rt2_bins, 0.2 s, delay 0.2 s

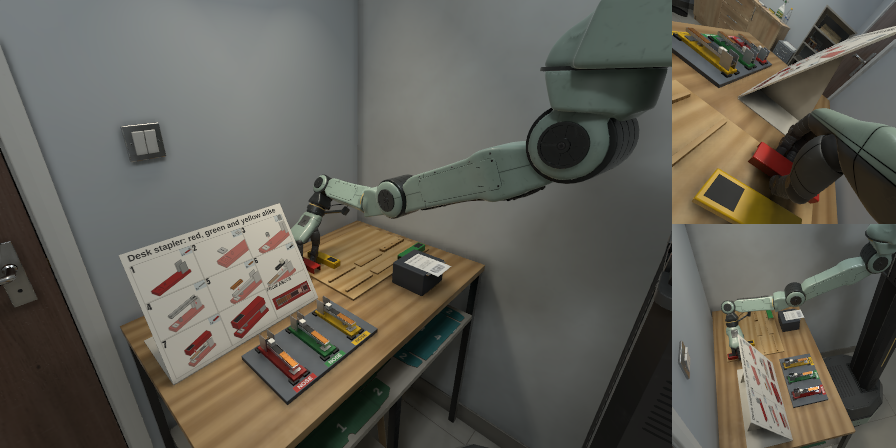R 748 23 809, 0 2 -100, -4 100 2, 30, tips 19 31 149, 31 79 150, 8 80 150, -13 49 80. Base. Camera -30 630 1383, 66 -63 -41, -70 -71 -2

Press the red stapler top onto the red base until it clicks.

0 128 128 128 128 128 128 229 130 150 121 126 118 125 127 118 124 128 128 125 128 128 128
